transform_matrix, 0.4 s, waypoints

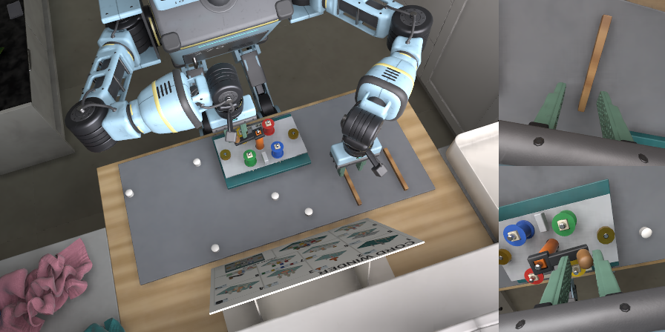R 442 -62 130, 0 2 -100, -1 -100 -2, 28. L 594 196 46, 0 0 -100, -1 -100 0, 41. Base. Camera 1017 -133 1062, -45 7 -89, 30 95 -8
right matrix: 1.000 -0.005 0.003 0.442 -0.005 -1.000 0.021 -0.062 0.003 -0.021 -1.000 0.130; gripper: 0.028
left matrix: 1.000 -0.007 0.000 0.594 -0.007 -1.000 0.002 0.196 0.000 -0.002 -1.000 0.046; gripper: 0.041
base: 0.000 0.000 0.000

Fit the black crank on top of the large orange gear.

right matrix: 1.000 -0.005 0.004 0.442 -0.005 -1.000 0.017 -0.065 0.004 -0.017 -1.000 0.158
left matrix: 1.000 -0.007 0.000 0.594 -0.007 -1.000 0.002 0.166 0.000 -0.002 -1.000 0.046
